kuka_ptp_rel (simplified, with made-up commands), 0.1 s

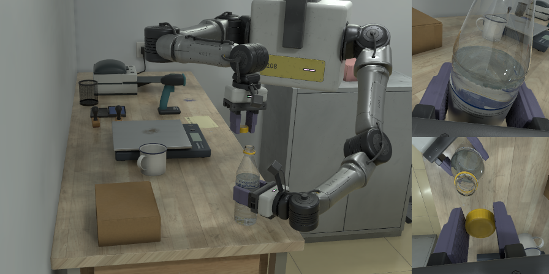R joints 91 17 -88 87 88 -93 -151, 557 -21 263, 5 -2 -100, 66 -75 5, 30. L joints 46 10 -46 48 -52 85 -97, 564 0 96, -33 -94 0, -94 33 2, 56. Torso joints 431. Base. Camera 1784 320 707, -88 -31 -35, -35 94 3

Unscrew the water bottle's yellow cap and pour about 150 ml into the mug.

R: PTP_REL {A1 1.06, A2 3.47, A3 -0.59, A4 4.44, A5 -0.90, A6 0.23, A7 0.89}
R: GRIP(23.6)
L: PTP_REL {A1 -0.55, A2 0.18, A3 -0.57, A4 2.83, A5 0.29, A6 -0.74, A7 3.52}
L: GRIP(53.9)
SET_torso({t1 -1.9})
